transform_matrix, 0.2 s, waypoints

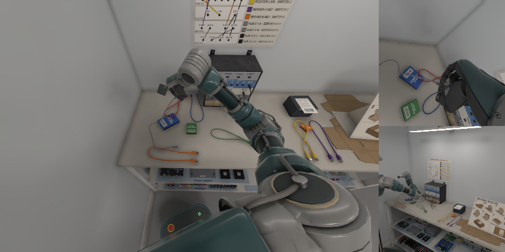R 536 -145 238, 7 -10 -99, 96 29 4, 0, tips 18 36 106, 20 55 108, 6 45 63, -10 42 56, -22 42 51. Base. Camera 120 -31 634, 53 -21 -82, -37 -93 0
matrix: -0.285 0.956 0.074 0.536 0.951 0.292 -0.104 -0.145 -0.121 0.041 -0.992 0.238; gripper: 0.000; thumb: 0.018 0.036 0.106; index: 0.020 0.055 0.108; middle: 0.006 0.045 0.063; ring: -0.010 0.042 0.056; little: -0.022 0.042 0.051
base: 0.000 0.000 0.000

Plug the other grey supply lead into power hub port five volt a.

matrix: -0.276 0.958 0.082 0.558 0.956 0.282 -0.080 -0.164 -0.100 0.056 -0.993 0.291; thumb: 0.018 0.043 0.102; index: 0.021 0.048 0.104
